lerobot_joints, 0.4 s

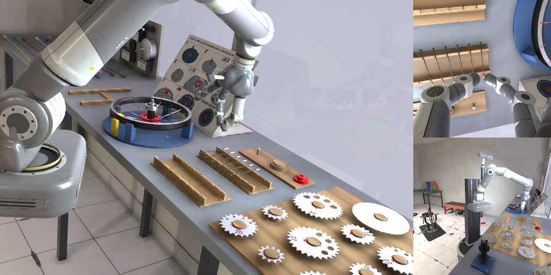R joints 7 33 47 92 -38 78 -88, 537 292 126, -11 12 -99, -30 94 14, 6, tips 0 -16 176, 30 124 157, 0 13 179, -30 124 157. Torso joints 679. Base. Camera 231 -864 552, 21 90 -38, 98 -16 15
{"j1.pos": 6.9, "j2.pos": 33.3, "j3.pos": 47.4, "j4.pos": 91.8, "j5.pos": -38.4, "j6.pos": 78.4, "j7.pos": -87.9, "grip.pos": 4, "thumb_x.pos": 0.0, "thumb_y.pos": -15.8, "thumb_z.pos": 176.1, "index_x.pos": 30.3, "index_y.pos": 124.4, "index_z.pos": 157.2, "middle_x.pos": 0.0, "middle_y.pos": 13.5, "middle_z.pos": 178.5, "ring_x.pos": -30.3, "ring_y.pos": 124.4, "ring_z.pos": 157.1, "t1.pos": 679.3, "forward.pos": 0.0, "left.pos": 0.0, "turn_left.pos": 0.0}

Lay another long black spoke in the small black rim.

{"j1.pos": 15.1, "j2.pos": 35.8, "j3.pos": 45.6, "j4.pos": 92.7, "j5.pos": -40.4, "j6.pos": 74.3, "j7.pos": -100.7, "grip.pos": 4, "thumb_x.pos": 0.0, "thumb_y.pos": -16.5, "thumb_z.pos": 176.2, "index_x.pos": 30.3, "index_y.pos": 124.8, "index_z.pos": 157.4, "middle_x.pos": 0.0, "middle_y.pos": 13.3, "middle_z.pos": 178.6, "ring_x.pos": -30.3, "ring_y.pos": 125.0, "ring_z.pos": 156.8, "t1.pos": 679.3, "forward.pos": 0.0, "left.pos": 0.0, "turn_left.pos": 0.0}
